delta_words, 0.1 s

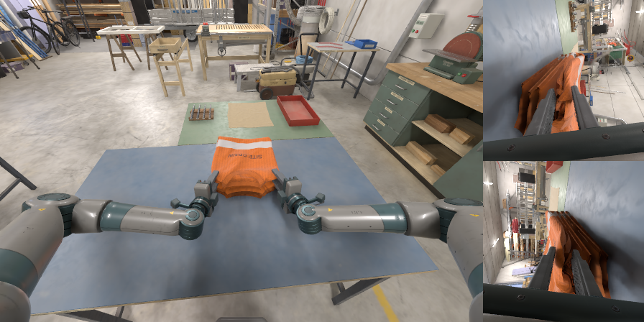R 142 578 526, -25 26 93, 1 96 -27, 31. L -107 578 515, 16 26 95, -2 -96 27, 31. Base. Head 0 43. Camera 1468, 0 68 73, 100 0 0

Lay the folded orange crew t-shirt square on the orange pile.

R right 10 up 2 near 10 tipnear 1 L left 9 up 1 near 12 tipnear 1 B500500500 E500500
